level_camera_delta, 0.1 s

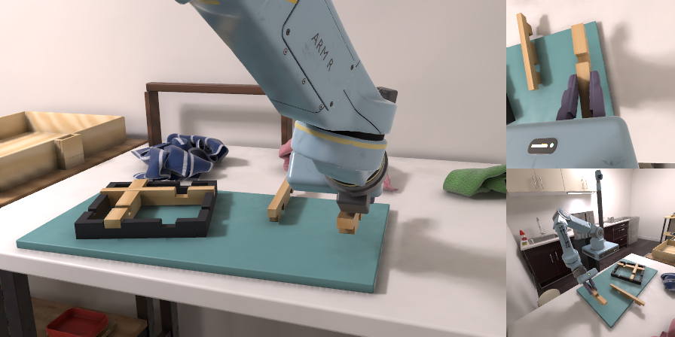R 131 224 623, 27 61 74, 94 -1 -34, 17. Camera 294, -1 29 96, 100 3 0

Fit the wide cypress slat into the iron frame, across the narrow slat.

R497486501500514500483
